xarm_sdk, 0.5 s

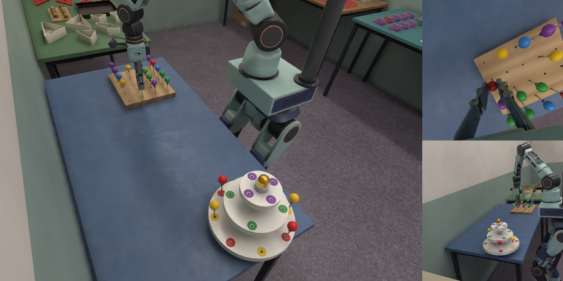R 392 -299 96, 0 0 -100, -19 -98 0, 24. Base. Camera 648 637 701, -40 -59 -70, -86 51 7
arm.set_servo_cartesian([392.2, -298.5, 95.5, 179.9, -0.1, -10.7])
arm.set_gripper_position(148)
base.move(0.0, 0.0, 0.0)

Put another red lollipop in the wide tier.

arm.set_servo_cartesian([409.2, -240.4, 139.9, 179.9, -0.4, -8.4])
arm.set_gripper_position(127)
base.move(-0.1, 0.0, 0.0)
